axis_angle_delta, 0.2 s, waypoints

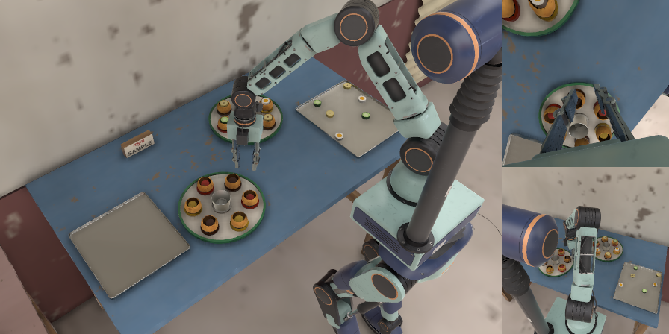R 458 244 90, 0 0 -100, -77 -64 0, 40. Base. Camera -358 866 1217, 52 -41 -75, -63 -78 -1

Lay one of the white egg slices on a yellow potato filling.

position: -0.8 -4.9 0.0; rotation: 0.00 0.00 -1.00 5.0; gripper: 4.0
base: 0.0 0.0 0.0
